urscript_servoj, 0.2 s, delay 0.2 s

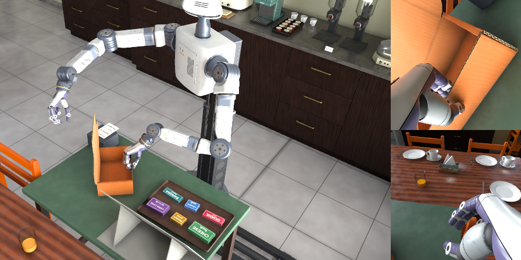R joints 82 34 -90 65 100 -37 26, 731 -119 263, -7 53 -85, 99 14 0, 26, tips 15 26 125, 24 67 125, 6 67 125, -10 40 66, -21 39 60. L joints 22 32 -53 108 4 -65 14, 510 124 58, 24 32 -92, -79 61 0, 0, tips 15 -41 124, 20 -54 126, 4 -52 124, -12 -49 122, -28 -50 109. Torso joints 804. Base. Camera 1167 1436 1445, -48 -62 -62, -82 57 7
servoj([1.4259, 0.5855, -1.5753, 1.1265, 1.7525, -0.6386, 0.4569]) # right
rq_move(187) # right
set_thumb([0.015, 0.026, 0.125]) # right
set_index([0.024, 0.067, 0.125]) # right
set_middle([0.006, 0.067, 0.125]) # right
set_ring([-0.010, 0.040, 0.066]) # right
set_little([-0.021, 0.039, 0.060]) # right
servoj([0.3769, 0.5511, -0.9223, 1.8826, 0.0777, -1.1358, 0.2527]) # left
rq_move(255) # left
set_thumb([0.015, -0.041, 0.124]) # left
set_index([0.020, -0.054, 0.126]) # left
set_middle([0.004, -0.052, 0.124]) # left
set_ring([-0.012, -0.049, 0.122]) # left
set_little([-0.028, -0.050, 0.109]) # left
set_torso([0.804])
set_base([0.000, 0.000, 0.0000])

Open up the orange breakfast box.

rq_move(186) # right
set_index([0.024, 0.067, 0.126]) # right
set_little([-0.021, 0.040, 0.060]) # right
servoj([0.3402, 0.3549, -0.9009, 1.8302, -0.1714, -1.3979, 0.4603]) # left
set_thumb([0.018, -0.071, 0.108]) # left
set_index([0.020, -0.033, 0.117]) # left
set_middle([0.005, -0.045, 0.121]) # left
set_ring([-0.012, -0.043, 0.119]) # left
set_base([0.000, 0.000, -0.0001])
